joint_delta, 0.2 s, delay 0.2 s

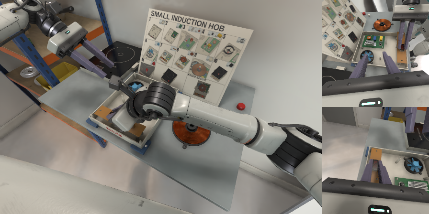R joints 60 0 -79 97 -131 59 17, 377 254 78, 17 69 -70, 97 -23 0, 19. L joints 76 62 -71 66 -53 90 -85, 512 328 157, 1 -72 -70, -100 -2 0, 52. Torso joints 349. Base. Head 15 52. Camera 143 20 491, 59 16 -79, 26 -97 0

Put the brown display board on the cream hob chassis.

R487497491482487480492481 L500500500499501500499500 E501499
